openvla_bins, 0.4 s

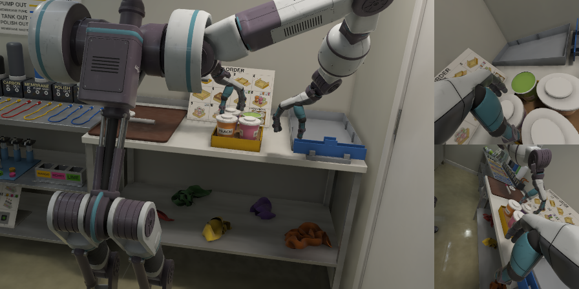R 278 -53 1627, -7 94 35, -73 -28 62, 82, tips 21 7 153, 30 109 155, 6 109 155. L 66 -161 1888, -5 93 37, -74 22 -64, 96, tips 21 1 153, 30 -115 154, 6 -116 155. Base. Camera 1452, 6 -93 -35

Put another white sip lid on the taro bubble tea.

128 128 128 128 128 128 176 128 128 128 128 128 128 128 128 128 123 109 114 123 126 133 214 128 130 128 127 126 128 128 126 128 128 128 128
